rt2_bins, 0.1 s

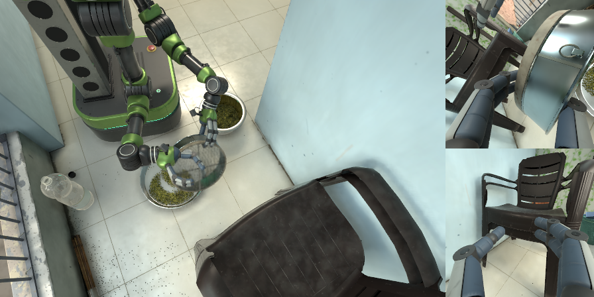R 241 -642 451, 70 -71 8, -71 -69 12, 49, tips 0 -34 146, 12 33 146, -12 33 146. L 316 -486 334, -20 -97 -17, -50 25 -83, 16, tips 0 27 142, 12 -6 147, -12 -8 147. Camera 230 -930 1290, 13 39 -91, 97 -23 4

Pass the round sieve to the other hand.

0 127 128 130 130 123 130 156 128 128 128 128 128 128 128 128 128 140 127 134 133 139 139 251 128 128 128 128 128 128 128 128 128
